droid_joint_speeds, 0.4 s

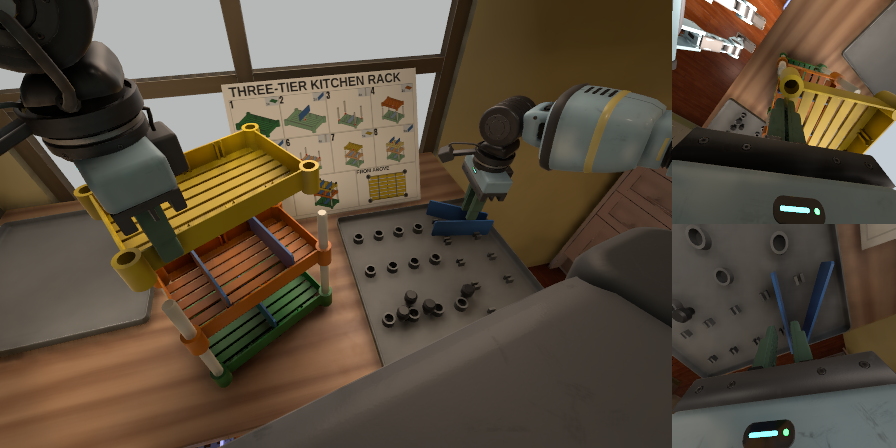R joints 109 73 -111 90 92 -76 -51, 438 -505 85, 0 0 -100, 92 -39 0, 20. L joints 120 20 -84 106 -69 97 17, 360 39 310, 0 0 -100, 95 33 0, 2. Torso joints 503. Base. Camera 106 -33 545, 64 -29 -71, -41 -91 0

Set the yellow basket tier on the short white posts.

[0.00, 0.00, 0.00, 0.00, 0.00, 0.00, 0.00, 0.82, -0.06, -0.03, -0.02, 0.08, -0.06, -0.07, 0.03, 1.00, 0.000, 0.000, 0.000, 0.000]
